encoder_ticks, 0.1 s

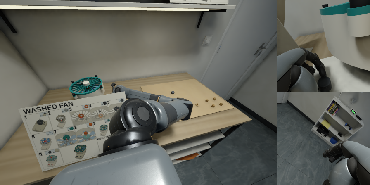R joints -66 102 85 143 85 -68 57, 435 -268 267, -1 0 -100, 100 1 -1, 96, tips 17 -13 122, 29 106 123, 6 107 125, -18 107 121. L joints 63 24 134 114 -104 -48 95, -85 574 39, -30 33 -89, 90 40 -16, 12, tips 17 -26 108, 26 -64 110, 6 -44 67, -13 -42 59. Torso joints 581. Base. Head 76 40. Camera 71 82 546, 19 75 -64, 97 -24 0
1299,3205,3014,3678,3017,1280,2691,96,17,-13,122,29,106,123,6,107,125,-18,107,121,2764,2319,3567,3349,863,1501,3127,12,17,-26,108,26,-64,110,6,-44,67,-13,-42,59,581,0,0,2048,2913,2498

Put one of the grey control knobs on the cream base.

1299,3205,3014,3678,3017,1280,2691,96,17,-13,122,29,106,124,6,107,125,-18,107,121,2762,2317,3569,3348,864,1502,3130,8,18,-29,107,25,-60,108,6,-44,67,-14,-42,59,581,0,0,2048,2913,2498
